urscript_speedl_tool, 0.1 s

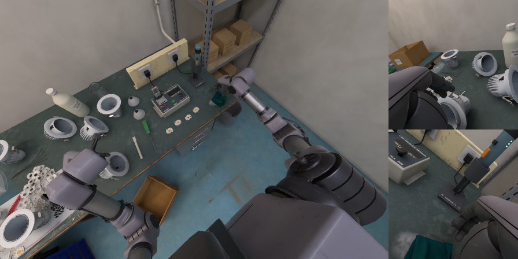R 168 681 524, 1 100 0, -62 0 78, 38, tips 15 21 124, 23 73 125, 5 74 125, -13 73 122, -34 74 109. L -419 530 92, -15 96 24, 99 14 6, 96, tips 15 12 123, 26 -105 124, 5 -106 125, -16 -106 122, -40 -102 103. Base. Camera 1526, 0 93 36, 100 0 0

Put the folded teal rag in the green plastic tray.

speedl(in_tool([0.013, -0.015, 0.039, 0.00, 0.00, -0.35]), a=5) # right
rq_move(154) # right
set_thumb([0.000, 0.000, 0.000]) # right
set_index([0.000, 0.000, 0.000]) # right
set_middle([0.000, 0.000, 0.000]) # right
set_ring([0.000, 0.000, 0.000]) # right
set_little([0.000, 0.000, 0.000]) # right
speedl(in_tool([0.000, 0.000, 0.000, 0.00, 0.00, 0.00]), a=5) # left
rq_move(0) # left
set_thumb([0.000, 0.000, 0.000]) # left
set_index([0.000, 0.000, 0.000]) # left
set_middle([0.000, 0.000, 0.000]) # left
set_ring([0.000, 0.000, 0.000]) # left
set_little([0.000, 0.000, 0.000]) # left
set_base([0.000, 0.000, 0.00])
